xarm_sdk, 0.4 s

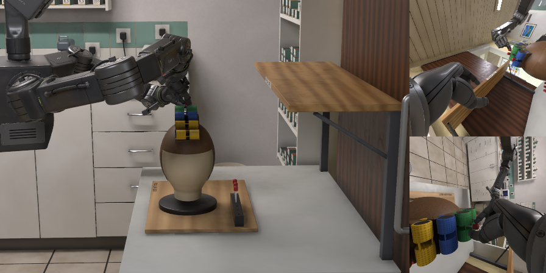R 496 -111 320, 52 10 -85, -27 96 -5, 10, tips 13 23 105, 13 55 106, 6 36 60, -8 34 53, -18 33 48. L 576 187 266, 52 -78 -35, 11 47 -87, 21, tips 12 -16 105, 12 -62 105, 6 -37 62, -8 -34 56, -18 -33 50. Camera 17 -1945 661, 27 93 -23, 96 -28 0
right.set_servo_cartesian([495.7, -111.4, 319.7, -176.7, 31.9, -162.6])
right.set_gripper_position(103)
right.move_thumb(12.9, 23.4, 104.5)
right.move_index(13.3, 55.2, 105.7)
right.move_middle(5.8, 36.4, 59.6)
right.move_ring(-8.5, 33.9, 52.9)
right.move_little(-18.2, 33.0, 47.8)
left.set_servo_cartesian([576.1, 187.0, 266.2, -111.9, 19.5, -153.9])
left.set_gripper_position(218)
left.move_thumb(12.3, -16.3, 104.6)
left.move_index(12.5, -62.2, 105.3)
left.move_middle(5.6, -37.0, 61.7)
left.move_ring(-7.9, -34.0, 55.6)
left.move_little(-18.3, -32.7, 50.4)

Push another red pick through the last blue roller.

right.set_servo_cartesian([497.6, -112.3, 328.2, -176.7, 31.9, -162.6])
right.set_gripper_position(129)
right.move_thumb(12.9, 21.6, 104.5)
right.move_index(13.2, 57.0, 105.7)
right.move_middle(4.8, 36.4, 62.1)
right.move_ring(-8.5, 34.0, 54.5)
right.move_little(-17.4, 33.0, 49.5)
left.set_servo_cartesian([576.0, 187.2, 266.2, -112.0, 19.5, -153.9])
left.set_gripper_position(219)
left.move_thumb(12.2, -16.5, 104.6)
left.move_index(12.4, -62.0, 105.3)
left.move_middle(5.6, -37.0, 61.8)
left.move_little(-18.2, -32.7, 50.5)
